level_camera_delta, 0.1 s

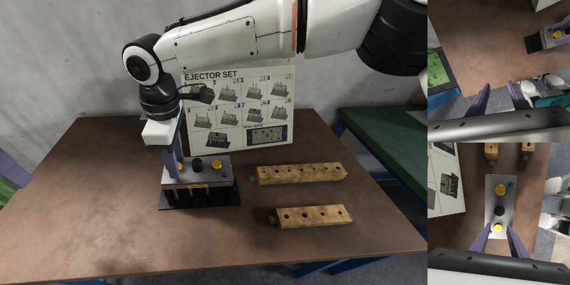R -96 353 273, 0 100 0, -3 0 -100, 46. L -357 248 165, 0 100 0, 100 0 -9, 50. Base. Camera 507, 0 71 71, 100 0 0

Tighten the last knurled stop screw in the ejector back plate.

R500499501500500500500 L500500500500500500501 B500500500
